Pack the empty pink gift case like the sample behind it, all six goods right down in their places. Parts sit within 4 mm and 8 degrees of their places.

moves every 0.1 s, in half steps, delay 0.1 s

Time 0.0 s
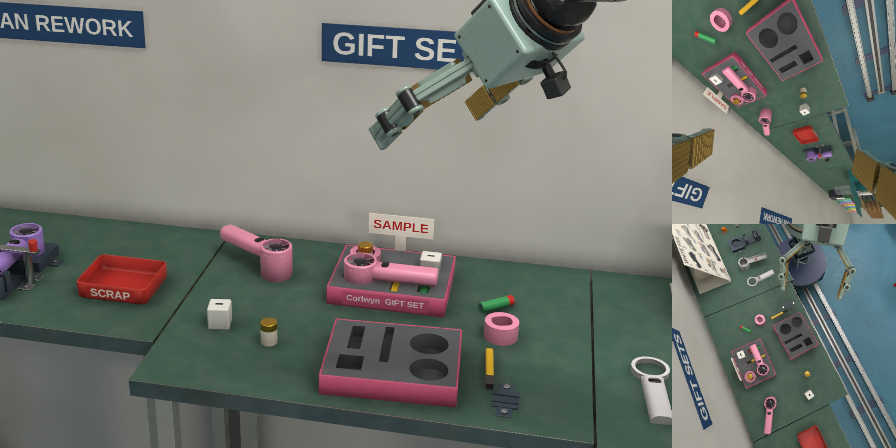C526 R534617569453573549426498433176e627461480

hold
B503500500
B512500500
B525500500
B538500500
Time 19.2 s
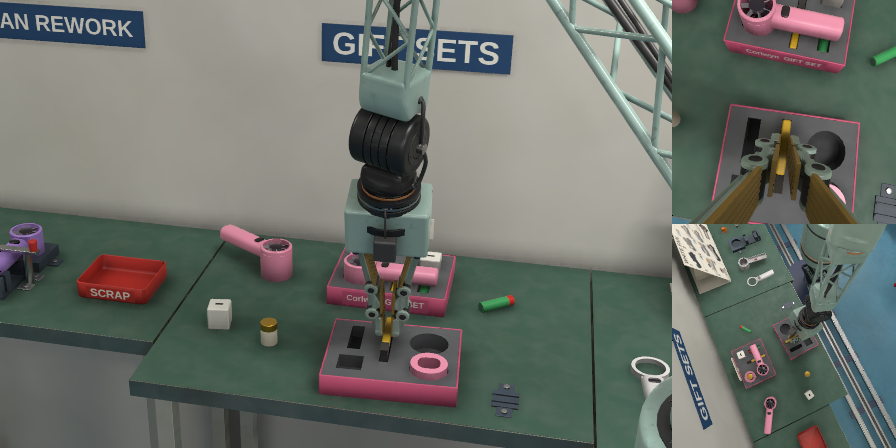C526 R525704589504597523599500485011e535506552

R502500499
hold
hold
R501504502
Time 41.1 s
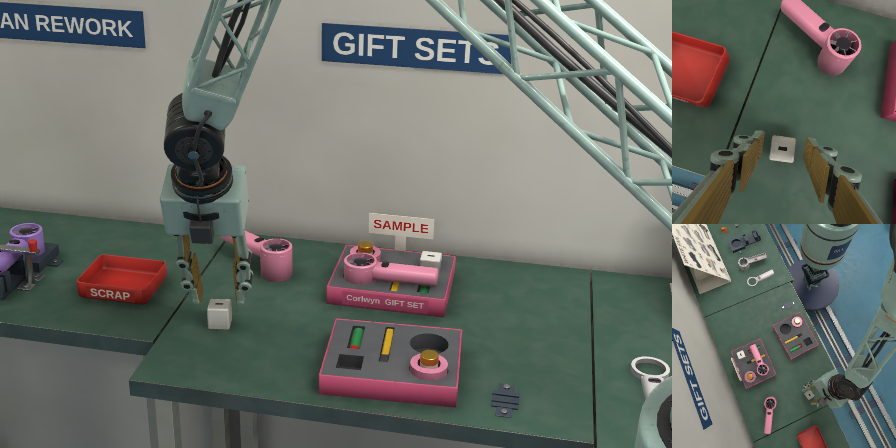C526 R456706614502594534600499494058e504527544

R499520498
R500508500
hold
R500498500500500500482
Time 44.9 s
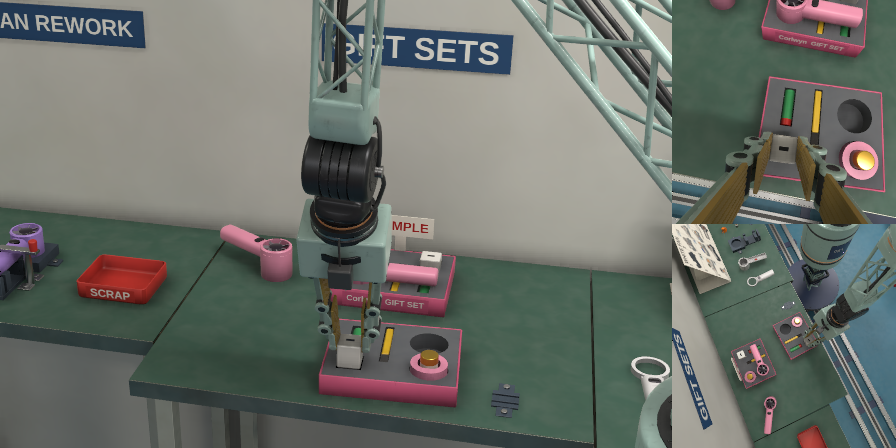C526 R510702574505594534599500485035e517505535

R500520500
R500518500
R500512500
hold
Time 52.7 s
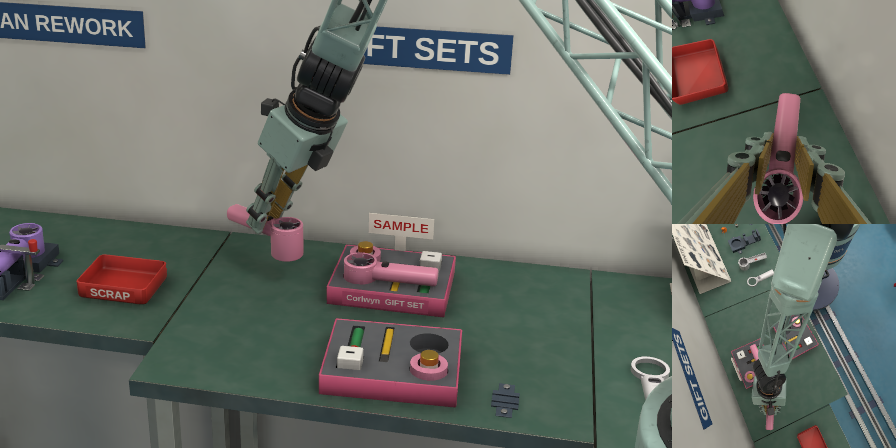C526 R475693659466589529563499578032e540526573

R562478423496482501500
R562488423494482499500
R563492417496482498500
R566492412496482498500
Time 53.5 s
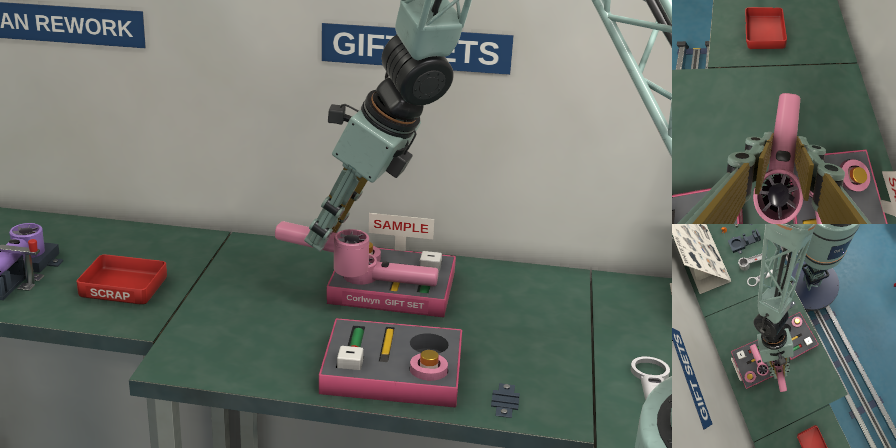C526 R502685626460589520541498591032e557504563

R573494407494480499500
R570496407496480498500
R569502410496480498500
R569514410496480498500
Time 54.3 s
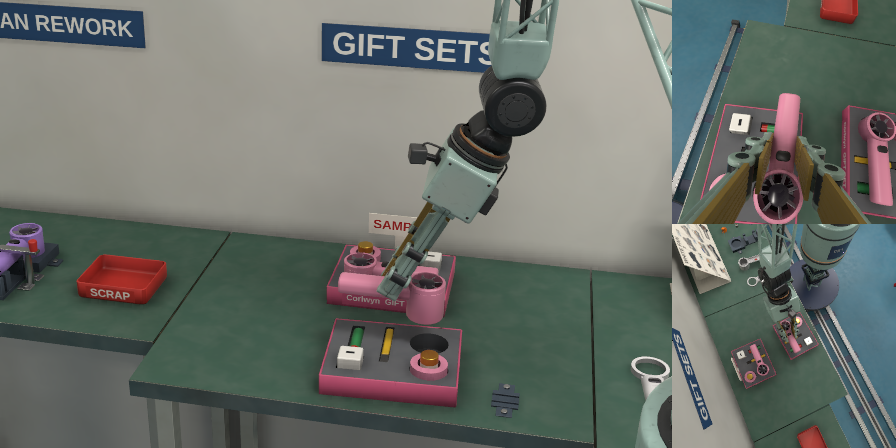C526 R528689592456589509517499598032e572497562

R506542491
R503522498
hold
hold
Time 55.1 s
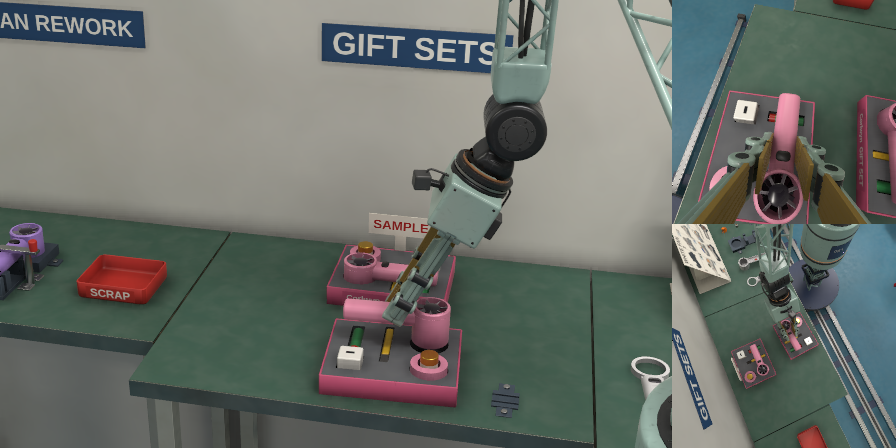C526 R529697589456590507516500599032e571504570

R500518500
R500522500
R500526500502500499500
R500528500
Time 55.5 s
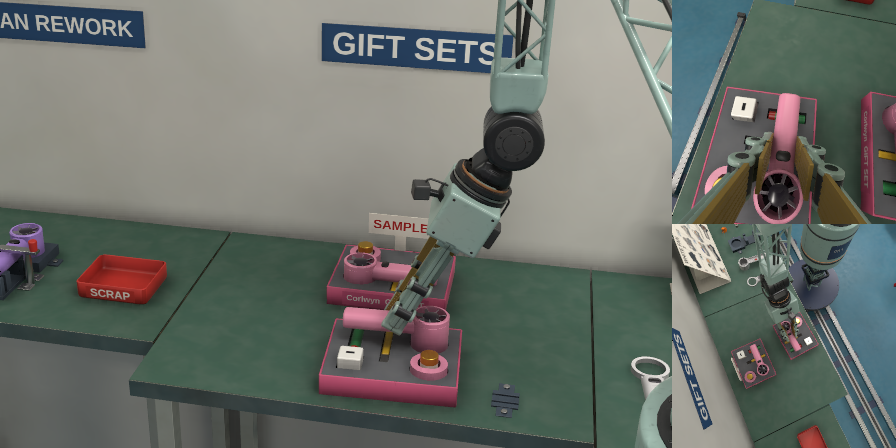C526 R529702590456590507516500599032e570508573

R500526500
R500514500
hold
hold
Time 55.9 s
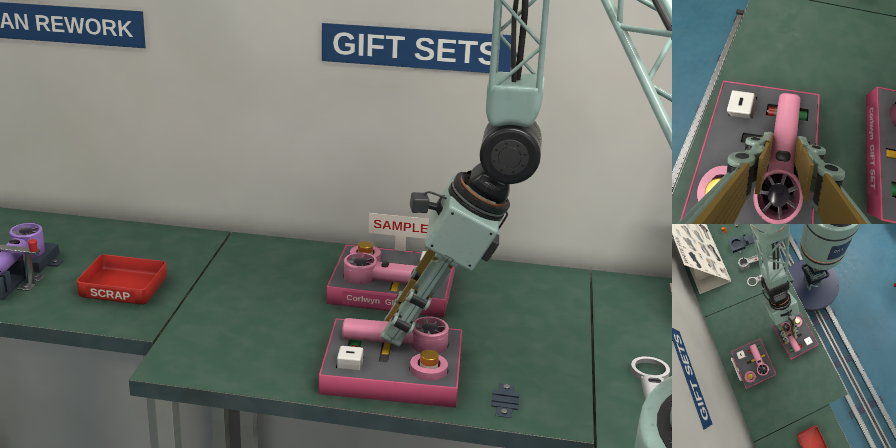C526 R529706590457590507516500599032e568512576

hold
R500500500500500500513
hold
hold
hold
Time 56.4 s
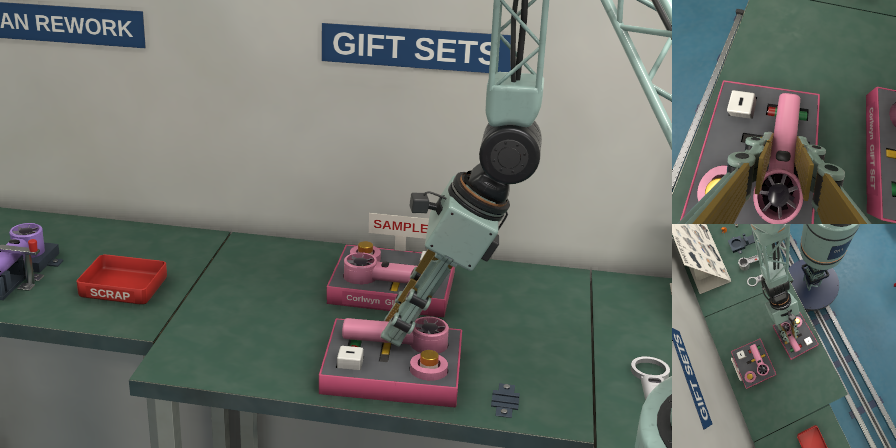C526 R529706590457590507516500599033e568512576

hold
hold
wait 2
R500486500
R500466500500500500510
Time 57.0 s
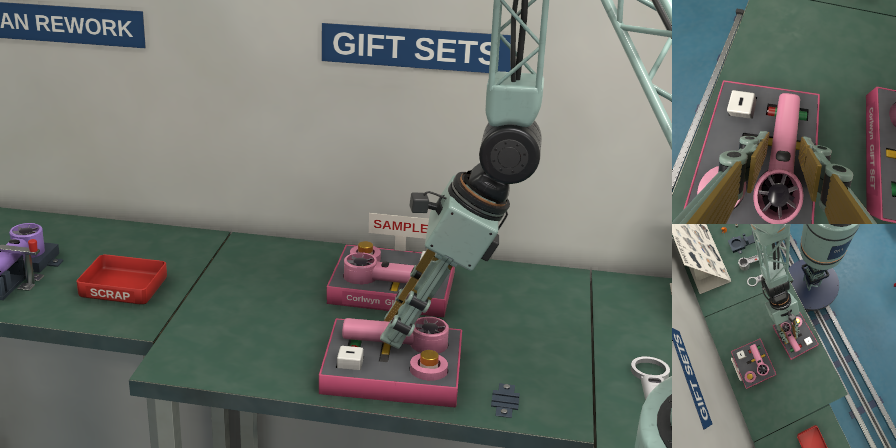C526 R529705590457590507516500599045e568511575

R502438499
R500418500500500500540
R500408500500500500535
R500412500498500501536
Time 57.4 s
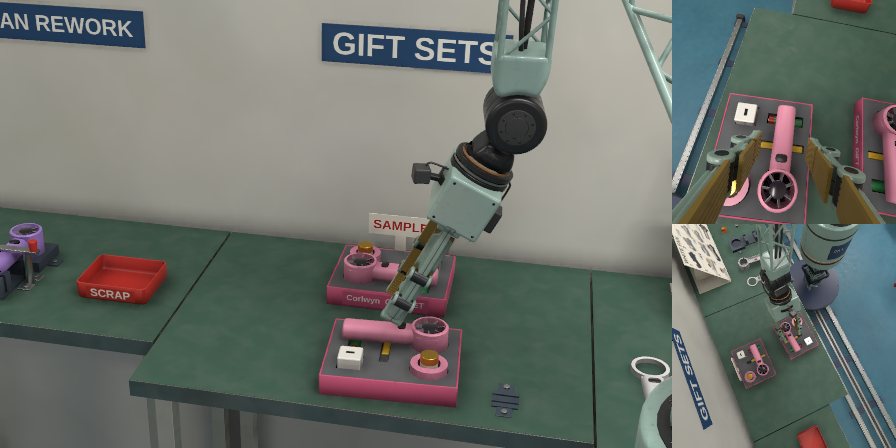C526 R529689590457590508516499599078e573497563

R500432500
R500456500
R498480501
hold
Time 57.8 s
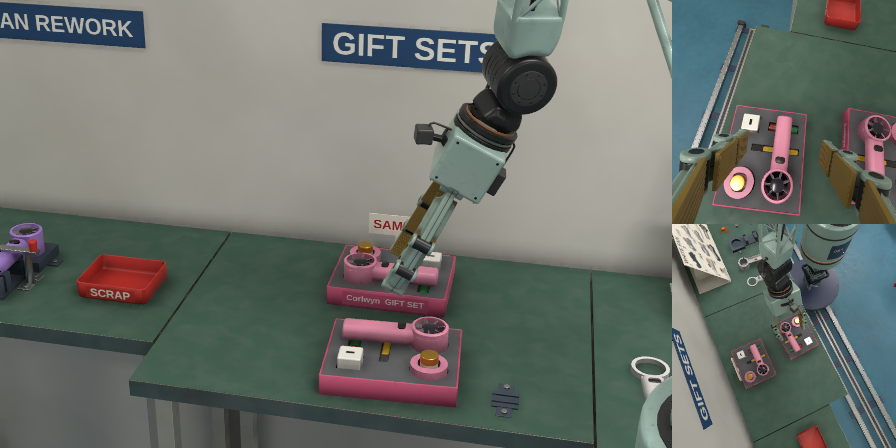C526 R529679589457590507516500599100e576489555

R500500500500500500500
R500500500
hold
hold
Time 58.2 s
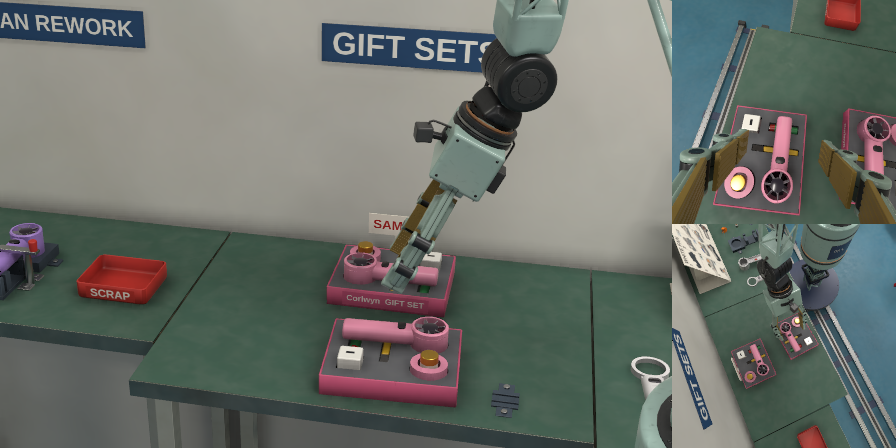C526 R529679589457590507516500599100e576489554

hold
hold
hold
hold
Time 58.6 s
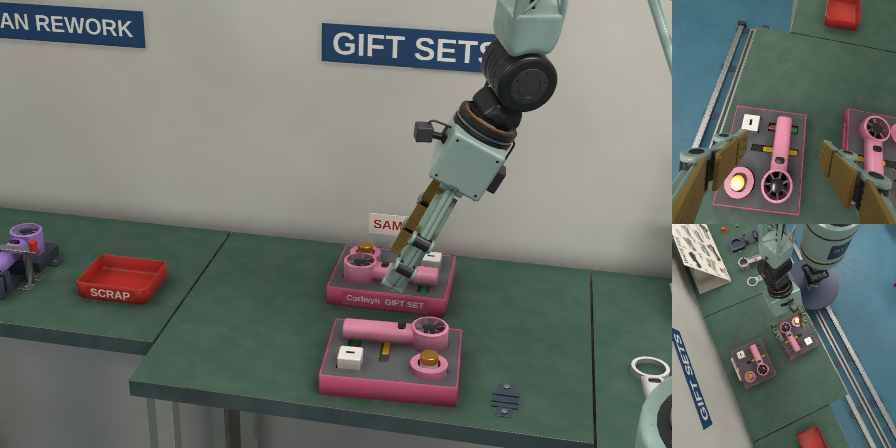C526 R529679590457590507516500599100e576489554

hold
hold
hold
hold
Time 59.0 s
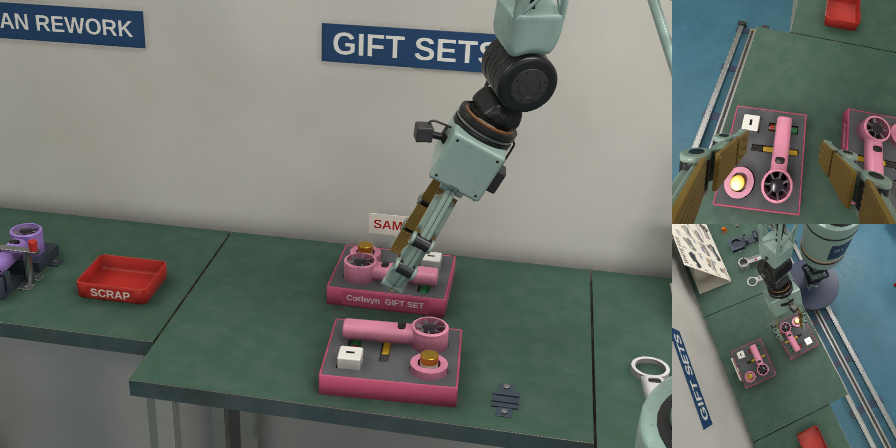C526 R529679590457590507516500599100e576489554

done
